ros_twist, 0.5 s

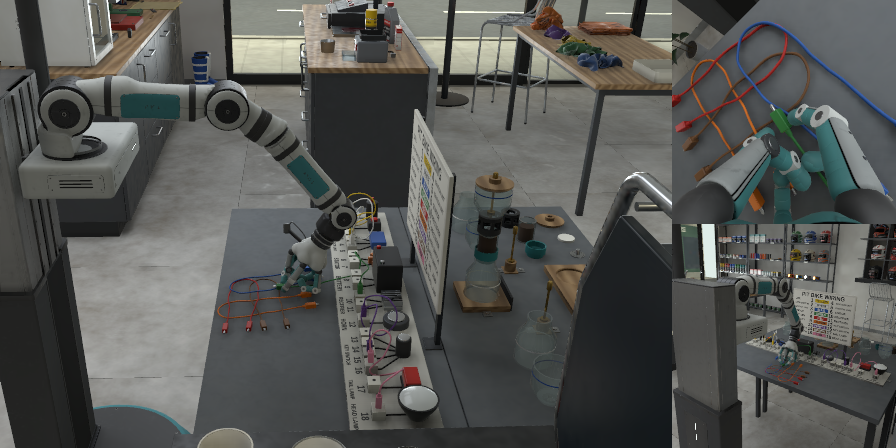R 551 54 18, -57 -3 -82, 82 3 -57, 37, tips 0 28 99, 20 -6 147, 16 21 108, -16 19 105, -19 -6 146. Base. Camera 561 -1636 1022, 6 90 -44, 100 -6 2

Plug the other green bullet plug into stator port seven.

twist: {linear: {x: -0.009, y: 0.003, z: -0.011}, angular: {x: 0.02, y: -0.01, z: 0.09}}
gripper: {position: 0.038}
thumb: {thumb_x: 0.000, thumb_y: 0.000, thumb_z: 0.000}
index: {index_x: 0.000, index_y: 0.000, index_z: 0.000}
middle: {middle_x: 0.000, middle_y: 0.000, middle_z: 0.000}
ring: {ring_x: 0.000, ring_y: 0.000, ring_z: 0.000}
little: {little_x: 0.000, little_y: 0.000, little_z: 0.000}
cmd_vel: {linear: {x: 0.000, y: 0.000}, angular: {z: 0.000}}
